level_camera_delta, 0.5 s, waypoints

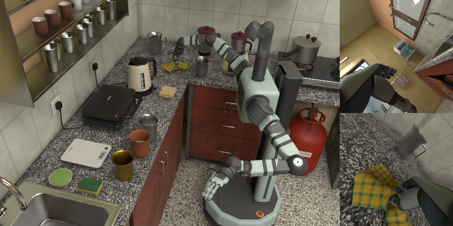R 58 1174 2185, 2 100 -9, -21 9 97, 0, tips 13 37 103, 18 47 105, 3 45 105, -11 41 103. L 171 1102 895, -44 65 -62, 37 76 53, 81, tips 13 10 103, 18 -89 104, 3 -90 105, -11 -90 102. Camera 1220, 1 60 80, 100 -1 0

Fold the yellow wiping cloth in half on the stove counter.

R494508523500500500500t500506498i499493497m500498499r500501500 L500500500
